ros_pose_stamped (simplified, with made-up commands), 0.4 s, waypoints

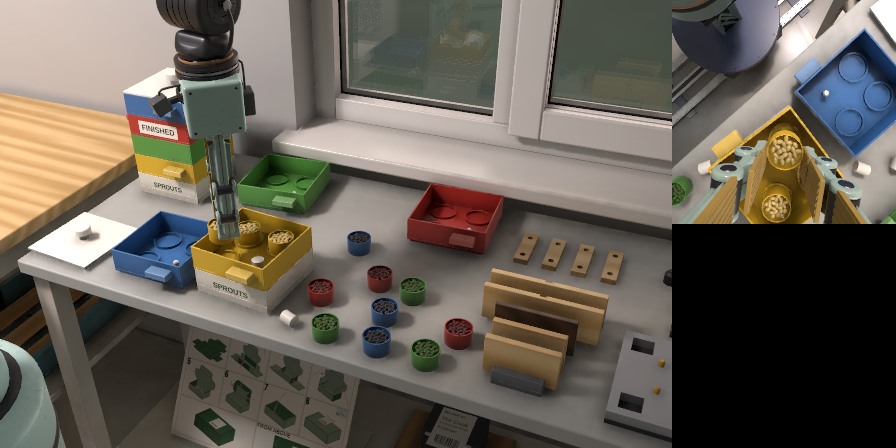R 505 -90 134, 0 0 -100, 75 66 0, 41. Base. Camera -321 -714 739, 76 39 -52, 44 -90 -3
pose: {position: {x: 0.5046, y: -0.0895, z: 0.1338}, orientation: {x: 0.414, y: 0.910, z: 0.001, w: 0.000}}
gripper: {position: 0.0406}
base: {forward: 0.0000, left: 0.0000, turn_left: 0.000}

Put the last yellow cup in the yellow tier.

pose: {position: {x: 0.5051, y: -0.0892, z: 0.0976}, orientation: {x: 0.414, y: 0.910, z: 0.001, w: 0.000}}
gripper: {position: 0.0365}
